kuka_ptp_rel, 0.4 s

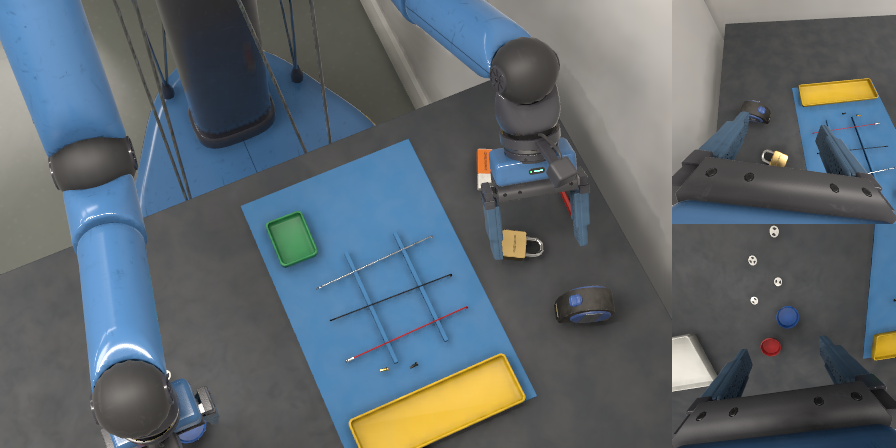R joints 7 27 88 0 -115 -7, 577 -275 984, 0 0 -100, 0 100 0, 94. L joints 7 -3 122 11 -77 158, 542 229 1009, 68 -10 -73, -25 -96 -10, 94. Torso joints 749. Base. Camera 788 -152 2153, -30 13 -95, 39 92 0

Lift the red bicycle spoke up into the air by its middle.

R: PTP_REL {A1 -0.10, A2 -0.35, A3 -0.32, A4 -0.02, A5 0.66, A6 0.10}
L: PTP_REL {A1 0.08, A2 0.54, A3 0.77, A4 0.02, A5 -1.31, A6 0.19}
SET_torso({t1 -8.3})
